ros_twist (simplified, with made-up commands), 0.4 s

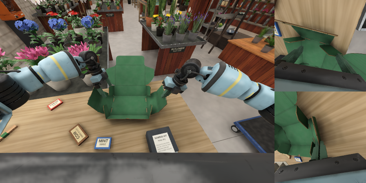R 501 -158 118, 0 35 -94, 0 -94 -35, 2. L 562 195 106, -19 -27 -95, 98 -5 -18, 110. Base. Head 0 50. Camera 172 0 549, 64 0 -77, 0 -100 0

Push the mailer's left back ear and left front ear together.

right_twist: {linear: {x: 0.002, y: 0.047, z: 0.029}, angular: {x: -0.27, y: 0.01, z: 0.00}}
right_gripper: {position: 0.000}
left_twist: {linear: {x: -0.073, y: -0.010, z: 0.002}, angular: {x: -0.01, y: -0.10, z: -0.14}}
left_gripper: {position: 0.110}
cmd_vel: {linear: {x: 0.000, y: 0.000}, angular: {z: 0.000}}
head: {pan: 0.00, tilt: 0.00}
